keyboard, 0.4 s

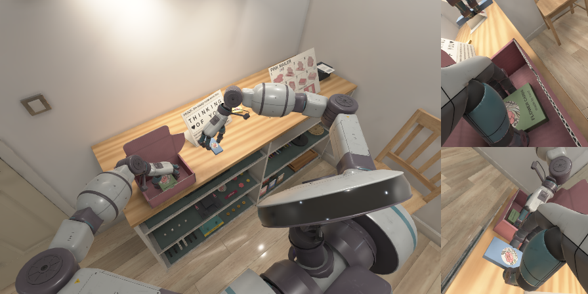R -46 829 748, -6 100 8, -80 0 -60, 38, tips 21 28 153, 30 87 154, 6 87 154. L -275 965 624, -5 99 9, -80 2 -60, 74, tips 20 -10 153, 30 -104 154, 5 -105 154. Base. Camera 1839, -1 75 66, 100 1 0

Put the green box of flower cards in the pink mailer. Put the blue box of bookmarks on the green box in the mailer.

R> x15 L> f1 z7 thumb 1 11 0 index 0 -9 0 middle 0 -7 0
